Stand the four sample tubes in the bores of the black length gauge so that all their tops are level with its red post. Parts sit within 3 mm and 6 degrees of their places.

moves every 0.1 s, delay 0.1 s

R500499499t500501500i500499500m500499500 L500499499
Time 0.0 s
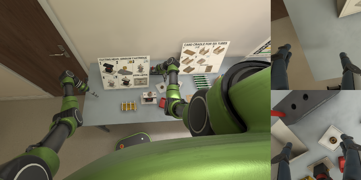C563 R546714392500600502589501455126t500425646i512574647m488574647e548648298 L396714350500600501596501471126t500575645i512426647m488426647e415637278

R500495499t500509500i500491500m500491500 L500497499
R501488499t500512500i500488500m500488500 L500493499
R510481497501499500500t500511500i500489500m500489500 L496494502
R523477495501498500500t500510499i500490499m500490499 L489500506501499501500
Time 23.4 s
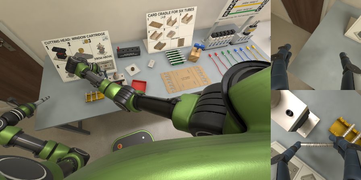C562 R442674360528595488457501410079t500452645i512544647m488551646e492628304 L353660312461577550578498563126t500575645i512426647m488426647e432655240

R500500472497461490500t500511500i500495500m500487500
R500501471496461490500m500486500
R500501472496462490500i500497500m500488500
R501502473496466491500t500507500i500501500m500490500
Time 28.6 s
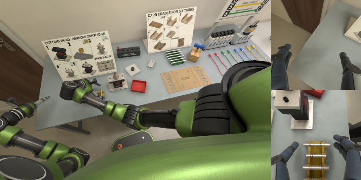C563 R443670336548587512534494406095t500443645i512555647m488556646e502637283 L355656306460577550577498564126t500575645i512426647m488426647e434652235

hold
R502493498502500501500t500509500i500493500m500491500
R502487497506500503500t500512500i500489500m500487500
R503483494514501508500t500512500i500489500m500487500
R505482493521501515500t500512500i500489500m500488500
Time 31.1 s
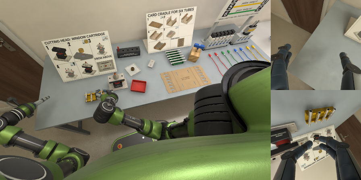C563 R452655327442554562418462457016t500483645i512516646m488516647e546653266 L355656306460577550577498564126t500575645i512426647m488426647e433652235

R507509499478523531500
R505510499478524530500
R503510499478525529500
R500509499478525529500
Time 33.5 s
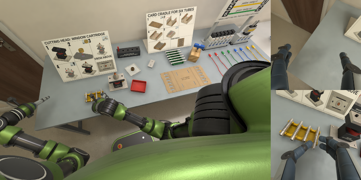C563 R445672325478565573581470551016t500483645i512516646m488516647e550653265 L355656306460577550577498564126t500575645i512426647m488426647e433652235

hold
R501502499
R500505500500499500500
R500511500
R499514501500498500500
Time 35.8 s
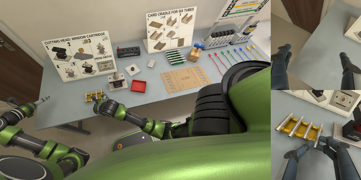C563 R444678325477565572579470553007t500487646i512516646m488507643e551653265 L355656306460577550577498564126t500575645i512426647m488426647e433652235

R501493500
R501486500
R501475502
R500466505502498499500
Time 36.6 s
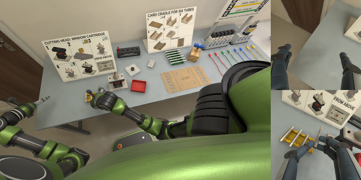C563 R443662332473561575571461558007t500488646i512516646m488508644e545653267 L355656306460577550577498564126t500575645i512426647m488426647e433652235

R493465540523472479500
R495467541524472478500
R497469542524473477500
R500469543524473476500
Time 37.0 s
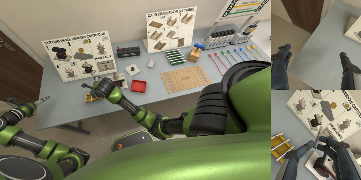C563 R440650345462549578539431562007t500488646i512516646m488508644e535651273 L355656306460577550577498564126t500575645i512426647m488426647e433652235

R504471544524474474500
R509472545524475474500
R515474546524476473500
R521476545524476473500
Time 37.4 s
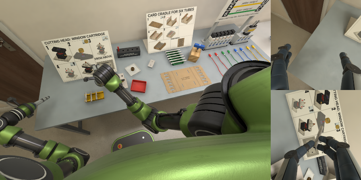C563 R441639362449539577494409542007t500488646i512516646m488508644e527648283 L355656306460577550577498564126t500575645i512426647m488426647e434652235

R528479543525477472500
R533482541525477471500
R537485539524478471500
R541488537524478471500
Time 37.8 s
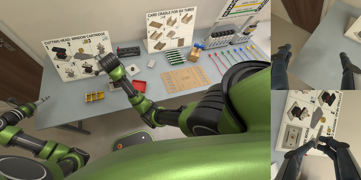C563 R449633375442536573461409513007t500488646i512516646m488508644e526647287 L355656306460577550577498564126t500575645i512426647m488426647e434652235

R543491535523479470500
R544493533523478470500
R544494533522478470500
R544495533522478469500
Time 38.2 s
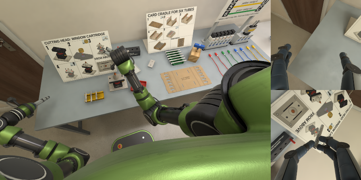C563 R463630387436538567434429477007t500488646i512516646m488508644e530647290 L355656306460577550577498564126t500575645i512426647m488426647e433652235

R543496534522478469500
R541498534521478469500
R537500537520477469500
R532501540519476469500
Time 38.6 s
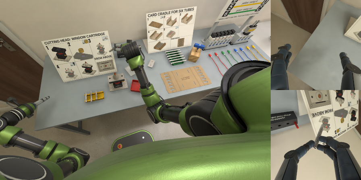C563 R476630399434546560425464445007t500488646i512516646m488508644e534647293 L355656306460577550577498564126t500575645i512426647m488426647e433652235

R525502544519475469500
R517503546518475470500
R507505547517474470500
R498508546515473470500
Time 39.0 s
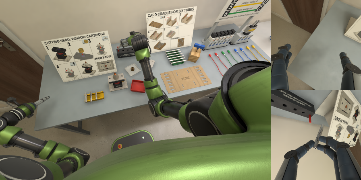C563 R484631413436558551439503421007t500488646i512516646m488508644e536644301 L355656306460577550577498564126t500575645i512426647m488426647e433652235

R489516546514473471500
R483524545512474473500
R485532536509480480500
R489536524506487487500
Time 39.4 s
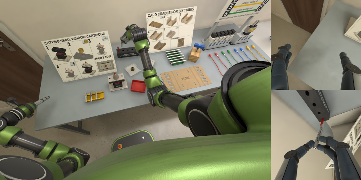C563 R481637429444571542472531409007t500488646i512516646m488508644e534638313 L355656306460577550577498564126t500575645i512426647m488426647e433652234

R494533511503493494500
R497525503
R499515499
R500508498500500500500
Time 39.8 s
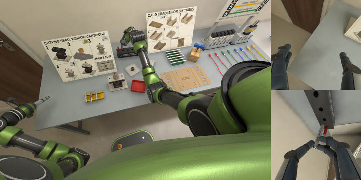C562 R478651439446574540482537409007t500488646i512516646m488508644e532638321 L353659312461577550578498563126t500575645i512426647m488426647e431655240

hold
R500500499
hold
hold
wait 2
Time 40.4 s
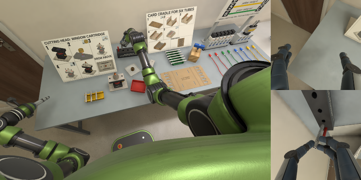C562 R477652439446574540482537409007t500488646i512516646m488508644e532639321 L353659312461577550578498563126t500575645i512426647m488426647e431655240

R501498499
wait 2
R501500499500499499500
R502501499
R503503499501497497500
R504504499501496496500
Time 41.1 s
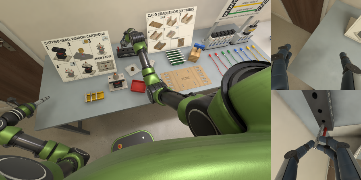C562 R478652439447575540483537408007t500488646i512516646m488508644e532638321 L353659312461577550578498563126t500575645i512426647m488426647e431655240

R503504499501496496500
R502503499
R501502499
hold
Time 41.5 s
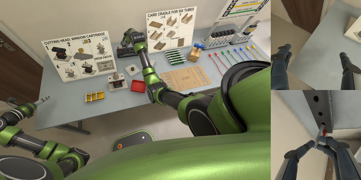C562 R478654438448576538488538408007t500488646i512516646m488508644e532638321 L353659312461577550578498563126t500575645i512426647m488426647e431655240

hold
R501500499
hold
hold
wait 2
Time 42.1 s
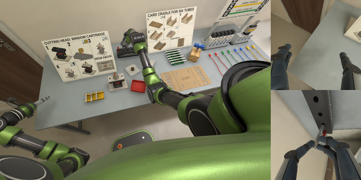C562 R478655438448576538488538408007t500488646i512516646m488508644e532638321 L353659312461577550578498563126t500575645i512426647m488426647e431655240

R501500499
R502501499
hold
R502502499
R501503499
R501504499
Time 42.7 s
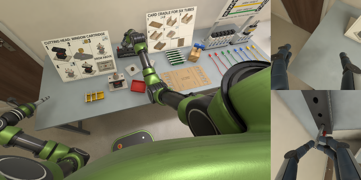C562 R479655438448576538488538408007t500488646i512516646m488508644e532639321 L353659312461577550578498563126t500575645i512426647m488426647e431655240

R501505499
R501506499
R501506499
R501506499
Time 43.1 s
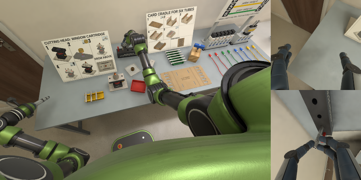C562 R479657438448576538488538408007t500488646i512516646m488508644e533639320 L353659312461577550578498563126t500575645i512426647m488426647e431655240

R501506499
R501506499
R501506499
R501505499
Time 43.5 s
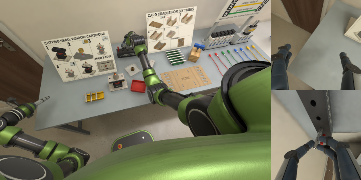C562 R479659438448576538488538408007t500488646i512516646m488508644e533639320 L353659312461577550578498563126t500575645i512426647m488426647e431655240

R501504499
R501504499
R501505499
R501505499
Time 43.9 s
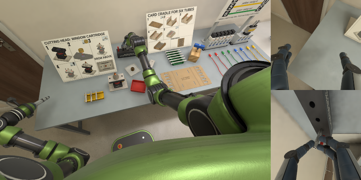C562 R479661438448576538488538408007t500488646i512516646m488508644e533639320 L353659312461577550578498563126t500575645i512426647m488426647e431655240

R501505499
R501498499
hold
hold
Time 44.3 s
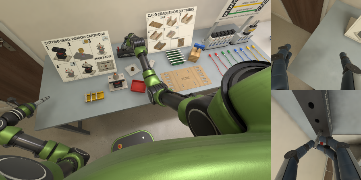C563 R480659433448576538489538408007t500488646i512516646m488508644e535636315 L355656306460577550577498564126t500575645i512426647m488426647e433652234

hold
hold
R501498499
R501497499
R501494499
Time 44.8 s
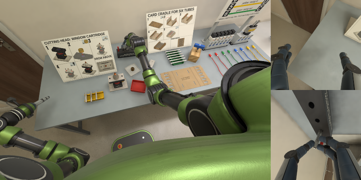C562 R479662438448577538489538408007t500488646i512516646m488508644e533639319 L353659312461577550578498563126t500575645i512426647m488426647e431655240

R501490499
R501485499
R503481499
R509479500500501499500
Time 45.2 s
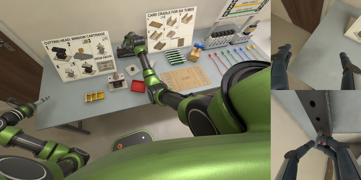C562 R479659438448576538488538408007t500488646i512516646m488508644e533639320 L353659312461577550578498563126t500575645i512426647m488426647e431655240

R516481502
R524486503500501499500
R527493504500501499500
R522499503
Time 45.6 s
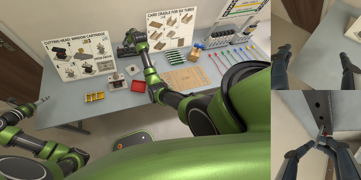C562 R484653439449577539488538408007t500488646i512516646m488508644e535639321 L353660312461577550578498563126t500575645i512426647m488426647e431655240

R514503501
R506504500
hold
R501501499
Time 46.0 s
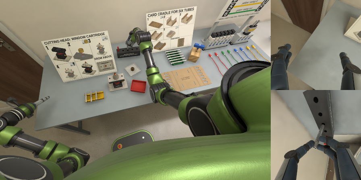C563 R486654432450577539488538408007t500488646i512516646m488508644e534639313 L351659302460577550577499564126t500575645i512426647m488426647e430655231

hold
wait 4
R501500499
hold
R501501499
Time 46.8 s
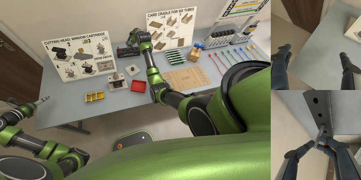C562 R489654440450577539488538408007t500488646i512516646m488508644e536639321 L353659312461577550578498563126t500575645i512426647m488426647e431655240

R501503499
R501505499
R501506499
R501506499
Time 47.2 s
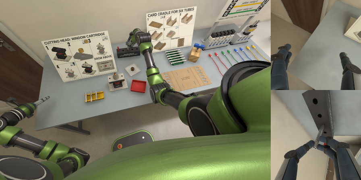C562 R489656440450577539488538408007t500488646i512516646m488508644e536639321 L353659312461577550578498563126t500575645i512426647m488426647e431655240

R501507499
R501499499
Rt500499499
hold
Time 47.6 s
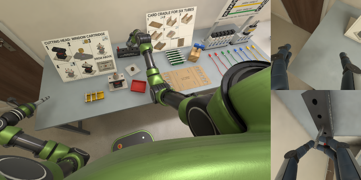C563 R490653435450577539488539409007t500488646i512516646m488507643e538636316 L355656306460577550577498564126t500575645i512426647m488426647e433652235

Rt500499498
Rt500505497
Rt500512495
R501498499t500518494
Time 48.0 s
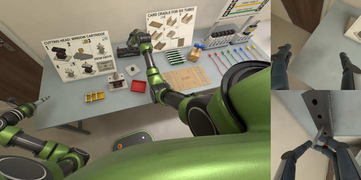C563 R486656432450577538488538408011t500481646i512516646m488502641e535639312 L352659302460577550577499564126t500575645i512426647m488426647e430655231

R501495499
R500492500
R500492499t500505500
R500494499t500507500
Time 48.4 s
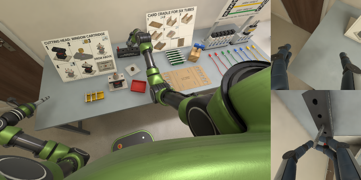C563 R490652435450577539488538408008t500486645i512516646m488505642e538636316 L355656306460577550577498564126t500575645i512426647m488426647e433652234

Rt500509499
R501498499t500514497
Rt500517494
Rt500519491
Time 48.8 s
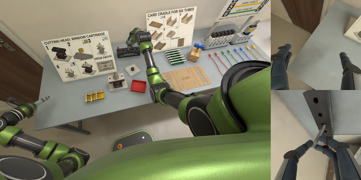C562 R489654440450577539488538408009t500484648i512516646m488504642e536639321 L353659312461577550578498563126t500575645i512426647m488426647e431655240

hold
hold
R501499499502499501500t500500499
R501500498504498501500t500498498
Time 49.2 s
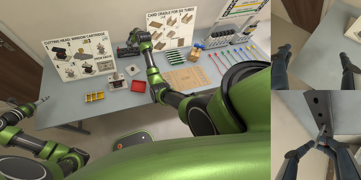C562 R489654440450577539488538408006t500489646i512516646m488508643e536639321 L353659312461577550578498563126t500575645i512426647m488426647e431655240

R501501497507496502500
R501501497508495503500t500505496
R502502497508495503500t500511495
R502501498506496502500t500518494
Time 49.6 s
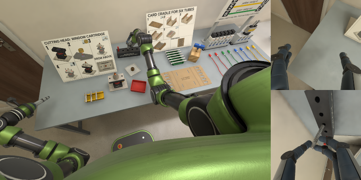C562 R488654439447574542490544411011t500481646i512516646m488501641e537641319 L353659312461577550578498563126t500575645i512426647m488426647e431655240

R501501498504498501500
hold
hold
Rt500513495m500486493
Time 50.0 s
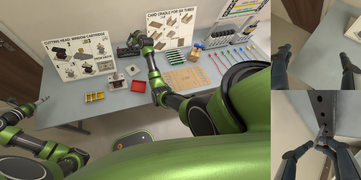C563 R487656434444571544493548413008t500485645i512516646m488505642e537644312 L352661306460577550577499564126t500575645i512426647m488426647e431657234

R501499499
Rm500485492
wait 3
R500499499499501501500
R500499500497502502500
R500499500496503502500
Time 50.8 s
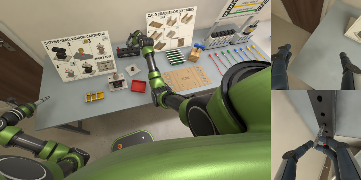C562 R489655439444571544492548413008t500485645i512516646m488505642e538642317 L353659312461577550578498563126t500575645i512426647m488426647e431655240

R501499500496503502500
R501500500497503501500
hold
hold
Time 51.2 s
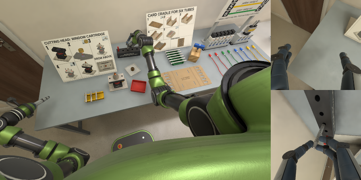C562 R488655440444571543488544411008t500485645i512516646m488505642e538642318 L353659312461577550578498563126t500575645i512426647m488426647e431655240

hold
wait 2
R501500498
R501501498
hold
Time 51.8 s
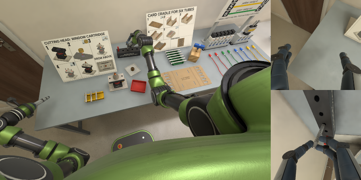C562 R489655439445571543487544411008t500485645i512516646m488505642e538642318 L353659312461577550578498563126t500575645i512426647m488426647e431655240

R500502499
R500503499
R500505499
R501506499
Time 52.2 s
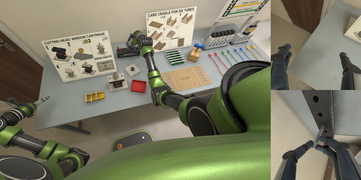C562 R488656439445571543487544411008t500485645i512516646m488505642e538642318 L353659312461577550578498563126t500575645i512426647m488426647e431655240

R501506499
R501499499
hold
hold
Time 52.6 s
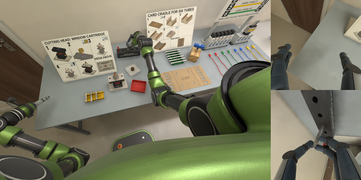C563 R489654434444571543488544411008t500485645i512516646m488505642e539639313 L355656306460577550577498564126t500575645i512426647m488426647e433652235

hold
hold
hold
hold
R501496499
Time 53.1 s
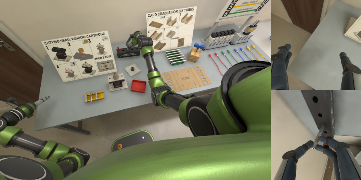C563 R489653434444571543488544411008t500485645i512516646m488505642e539639312 L355656306460577550577498564126t500575645i512426647m488426647e433652234

R501494499
R501493499
R501494499
hold
